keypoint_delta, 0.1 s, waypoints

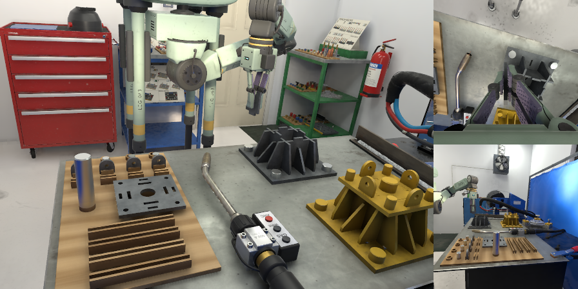R 122 250 879, 0 100 0, 82 0 58, 5. Base. Camera 432, 3 40 91, 100 -8 0

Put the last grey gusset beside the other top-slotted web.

R568503538504501506499501493 B499500500
